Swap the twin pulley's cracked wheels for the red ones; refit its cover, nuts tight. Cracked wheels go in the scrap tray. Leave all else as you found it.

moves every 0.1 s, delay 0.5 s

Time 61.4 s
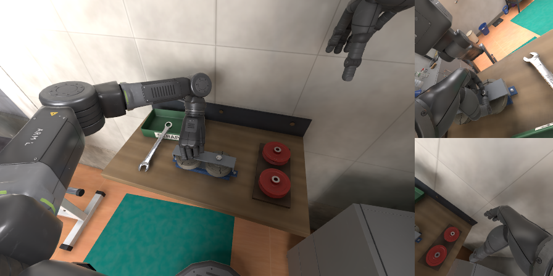C547 R567539336500600500523500597096t515488623i521606624m504606625r487607622l472604602e614525271 L488620343500600500515500599009t517473607i518441608m507456574r490459566l478461560e429561327 E514546

L499501500500487500500t500495498m500500497r500500497l501499497
L499501501500464500500m500500497r500500497e487500497
L498502501500444500500m500500497r500500497l500500498
L498502501500436500500e459500486
L497502501500435499500m500500497r500500497l500500498
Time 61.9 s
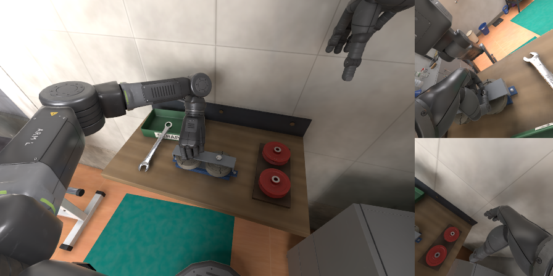C547 R567539336500600500523500597096t515488623i521606624m504606625r487607622l472604602e614525271 L487620343500600500515500599006t517469606i518441608m507456571r490459564l479461557e429561326 E514546

L497502501500435499500e456495479
L497502500500437499500m500500497r500499497l500499498
L497502500500441499500e469485481
L497502499500446499500e480470487
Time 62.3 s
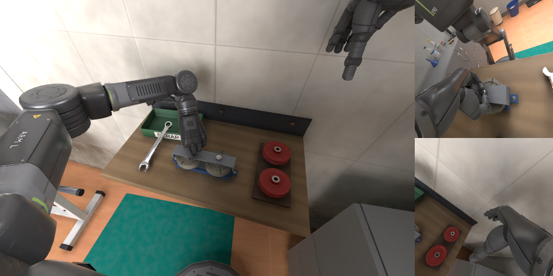C547 R567539336500600500523500597096t515488623i521606624m504606625r487607622l472604602e613524271 L488620344499600501465499593005t517468607i518441608m507456568r490459560l479460554e421561324 E514546

L497502499500454499500m500499498r499499499l500499499e490461493
L497502498500462499500
L497502498500467500500e505473501
L497502498500468500500
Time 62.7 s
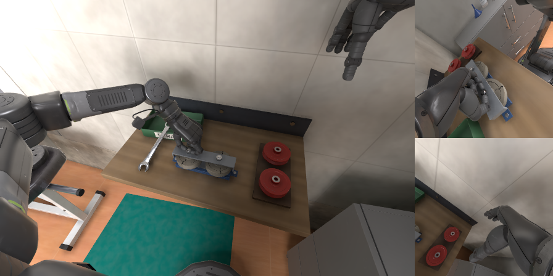C547 R567539336500600500523500597096t515488623i521606624m504606625r487607622l472604602e614524271 L487620344499600500406499535005t517468607i518440608m507456564r490459557l479460552e402561315 E514546

L497502498500468500500e510487507
L498502497500468500500
L498502498500467500500
L498502498500464500500
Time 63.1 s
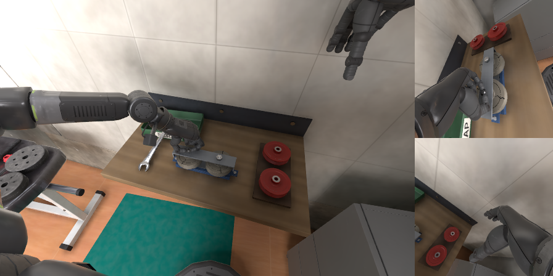C547 R567539336500600500523500597096t515488623i521606624m504606625r487607622l472604602e614524271 L487620345500600500403500475006t517468607i518440608m507455562r490458556l478458551e393550308 E514546

L498502498500457500500e528508522
L498502497500450500500
L498502497500444500500e553504535
L499502497500439500500
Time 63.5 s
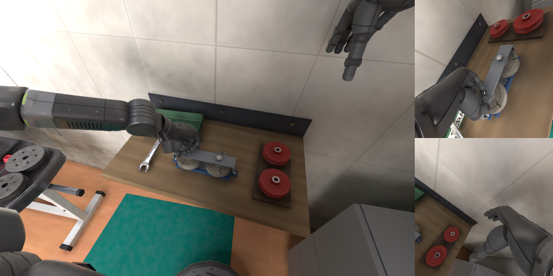C547 R567539336500600500523500597096t515488623i521606624m504606625r487607622l472604602e614525271 L487620344500600500422500437005t517468606i518440609m507455562r490458556l478458551e393546307 E514546

L499502497501437501500e572505537
L499502497500435501500
L500502497500435501500e574496525
L500502497499436501500e574476518
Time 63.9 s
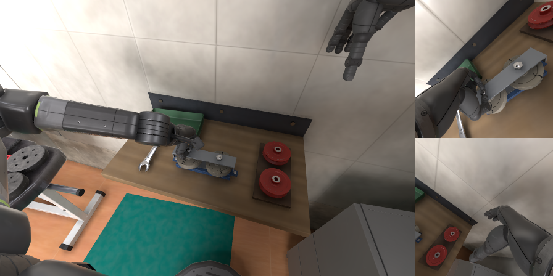C547 R567539336500600500523500597096t515488623i521606624m504606625r487607622l472604602e614525271 L486620344500600499472500404005t517468606i518440609m507455562r490458556l478458551e397550312 E514546

L500501497500449502500e563467511
L500501498500464501500e548475506
L500501499500475500500e536486504
Re511508490 L499501499500478500500e530493502
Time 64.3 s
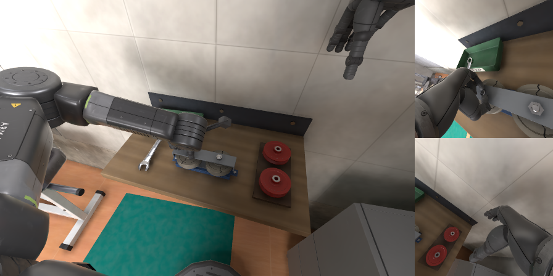C547 R567538336500600500523500597096t515488623i521606624m504606625r487607622l472604602e614524271 L486619344501600500554499416005t517468606i518440608m507455562r490458556l478458551e416552323 E514546

L499501499500479500500e528496502
L500501498500480501500e537477498
L499501499500485500500e537468495
hold
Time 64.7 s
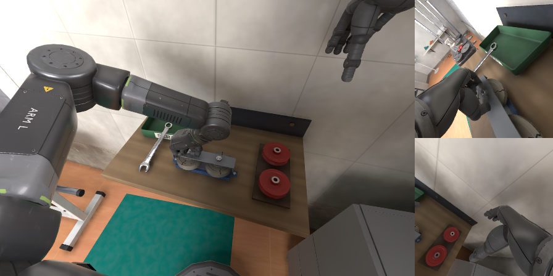C547 R567539336500600500523500597096t515488623i521606624m504606625r487607622l472604602e614524271 L486620343500600500593500464005t517468606i518440608m507455562r490458556l478458551e434544327 E514546

hold
hold
hold
Lt500498499i501505497r500499500
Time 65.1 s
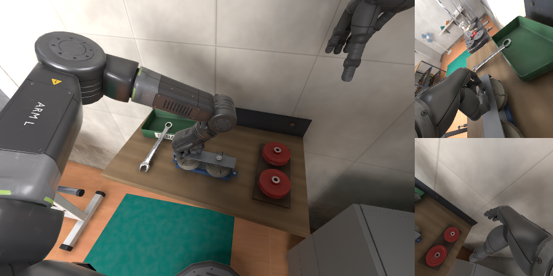C547 R567539336500600500523500597096t515488623i521606624m504606625r487607622l472604602e614524271 L487620343500600500600500491005t517467606i518440608m507455562r490458556l478458551e440540327 E514546

Lt500499500i500501500r500499500
L498500500500501500500t500501500i500499500r500501500
L498500500500503500500t500502500i500499500r500501500
L498499500500507500500t500503501i500498500
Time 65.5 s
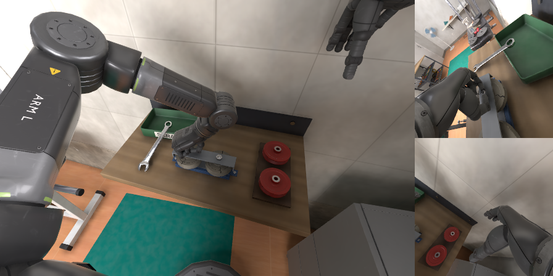C547 R567538336500600500523500597096t515488623i521606624m504606625r487607622l472604602e613524271 L487620343500600500600500495005t517467606i518441608m507455562r490458556l478458551e444533326 E514546

L498498500500515500500t500503501i500498500
L498498500500532500500t500507499i499492499m500501503r500501502l500501502
L497498500500550500500t500504499i499494499m500501506r500501504l500501503
L496499500500560500500l501503504e477500498
L497500501500563500500m499500506r500501506l501501505e467505497
L497501502500562499500m499500506
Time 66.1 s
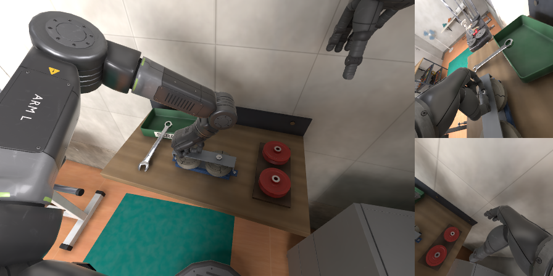C547 R567538336500600500523500597096t515488623i521606624m504606625r487607622l472604602e613524271 L486619343500600500599500490008t517470607i518438609m507455562r490458556l478458551e443533326 E514546

L498501502501562499500m500500505r500500504l500500503e455509490
L499500502501562499500m500500503r500500502e446519485
L499501501500562500500r500500502l500500502
L498502502500560500500m500500501
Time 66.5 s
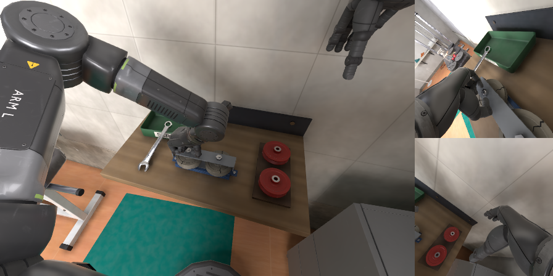C547 R567538336500600500523500597096t515488623i521606624m504606625r487607622l472604602e613524271 L486618343500600499577500437016t517475606i517432608m507456567r490459560l478460554e435530324 E514546

L499500502500556499500e480490485
L499500502500545498500
L499500502500532499500
L499501501500522499500
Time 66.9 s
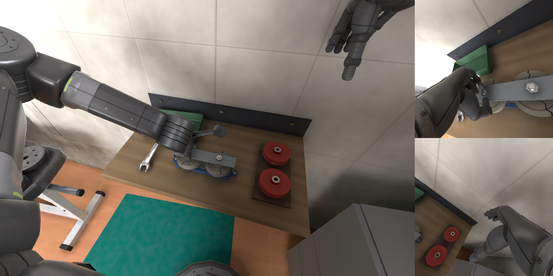C547 R567539336500600500523500597096t515488623i521606624m504606625r487607622l472604602e614524271 L486619343500600500504500400016t517475606i517432608m506456573r490460565l478461558e412536319 E514546

L499501501500519500500
L498500501500518500500e523476507
L496499502500518500500
L497499503500518500500e516487506
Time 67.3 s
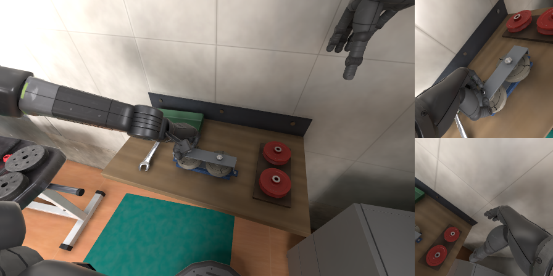C547 R567538336500600500523500597096t515488623i521606624m504606625r487607622l472604602e614525271 L487619344499600500434500424016t517475606i517432608m506456574r490460566l478461559e399536310 E514546

L498500502500520500500
L499502500499522500500e491531506
L498501500500523499500e495534507
L498501500500523499500
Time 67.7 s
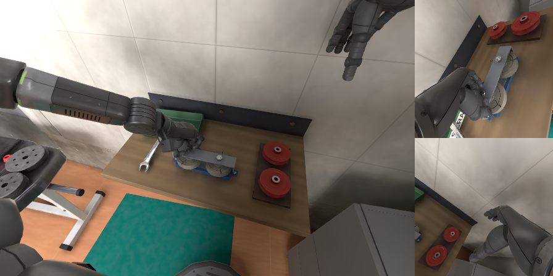C547 R567539336500600500523500597096t515488623i521606624m504606625r487607622l472604602e614525271 L487619344500600500416500446016t517475606i517432608m506456574r490460566l478461559e401530310 E514546

L499500500500523499500
L500500500500528500500
L500501500500538500500
L500501500500548500500e535514525
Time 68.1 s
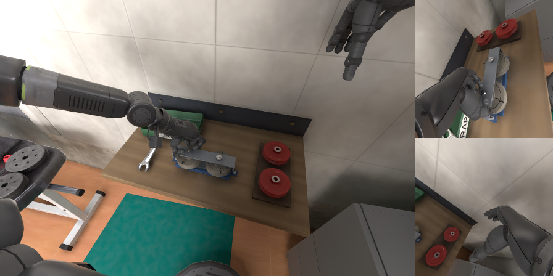C547 R567539336500600500523500597096t515488623i521606624m504606625r487607622l472604602e614524271 L487619344499600500405499470016t517475606i517432608m506456574r490460566l478461559e399534310 E514546

L500501499500555500500
L500501499501560500500e553507529
L500501498500563500500e560505528
L499501498500564500500e564500525
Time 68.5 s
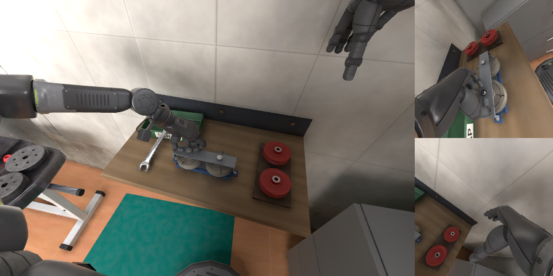C547 R567539336500600500523500597096t515488623i521606624m504606625r487607622l472604602e614525271 L487619344500600500400500502016t517475606i517432608m506456574r490460566l478461559e397545311 E514546

L498502497500564500500
L497503498501562501500e558498515
L497505498501563501500e555495511
L497505499501560501500e548491507
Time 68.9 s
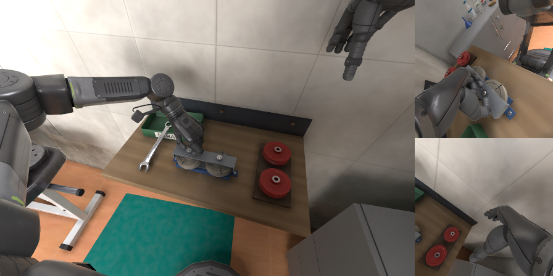C547 R567539336500600500523500597096t515488623i521606624m504606625r487607622l472604602e614525271 L488619344500600500425500567016t517475606i517432608m506456574r490460566l478461559e409551319 E514546

L497503499500540501500e534495504
hold
hold
L497501500501500500500
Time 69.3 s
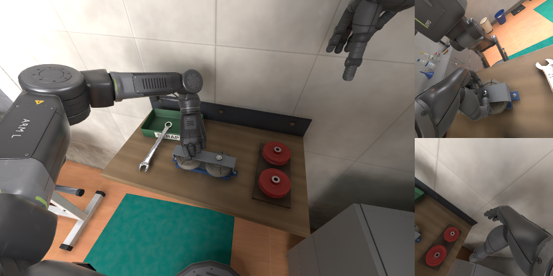C547 R567539336500600500523500597096t515488623i521606624m504606625r487607622l472604602e614524271 L488619343501600500501500600016t517475606i517432608m506456574r490460566l478461559e428552326 E514546

L498501500
hold
Lt501495500i501505500
hold
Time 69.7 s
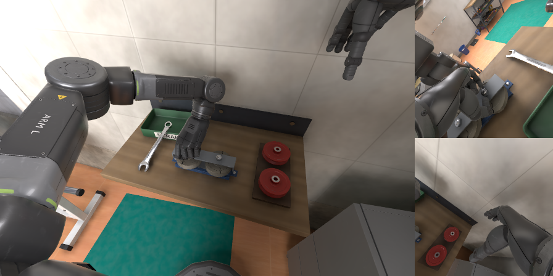C547 R567539336500600500523500597096t515488623i521606624m504606625r487607622l472604602e613524271 L487620343500600499554501584016t517475606i517432608m506456574r490460566l478461559e437550328 E514546

Lt500496500i500505500
Lt500498500i501505500
Li501505500
Lt500498500i501505500
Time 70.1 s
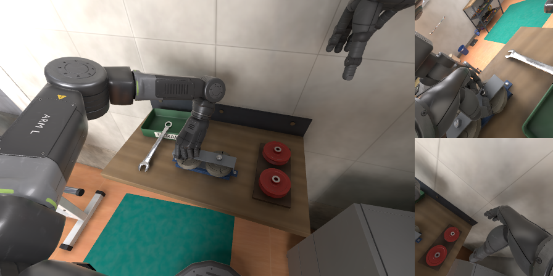C547 R567539336500600500523500597096t515488623i521606624m504606625r487607622l472604602e614524271 L487620343500600500555500584016t517475606i517432608m506456574r490460566l478461559e437550328 E514546

Lt500502500i500501500
Lt500499499i500502498m500500499
Lt500496498i500504497m500500497r500500497l501500498
Lt501494498i501506497
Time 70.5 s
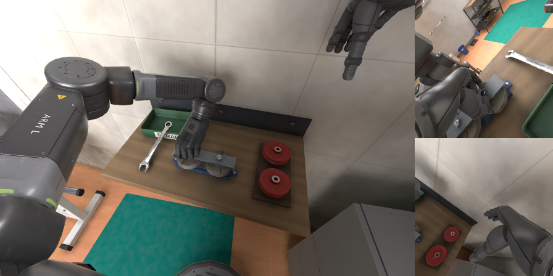C547 R567539336500600500523500597096t515488623i521606624m504606625r487607622l472604602e614524271 L487620343500600500554500584008t518470606i518437608m506456574r490460566l478461559e437550328 E514546

L499501500500487500500m500500497r500500497l501500497
L499501500500464500500t500495498i501507497m500500497r500500497e497503500
L499501501500445500500m500500497r500500497l501500498
L499501501500437500500m500500497r500500497l500500498e473502495
L498501501500435499500m500500497r500500497l500500498
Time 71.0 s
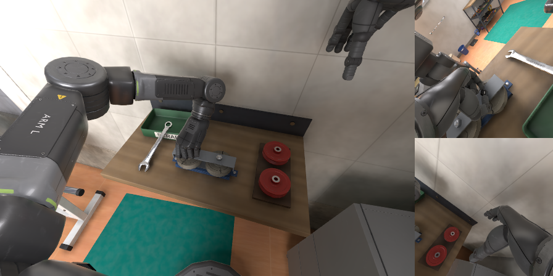C547 R567539336500600500523500597096t515488623i521606624m504606625r487607622l472604602e614524271 L487620343500600500554500584006t518469606i518440607m506456572r490460565l479461558e437550328 E514546

L498501501500436499500e458498487
L498502501500435500500m500500497r500499497l500499498
L497502501500436500500e459490481
L497501500500438499500
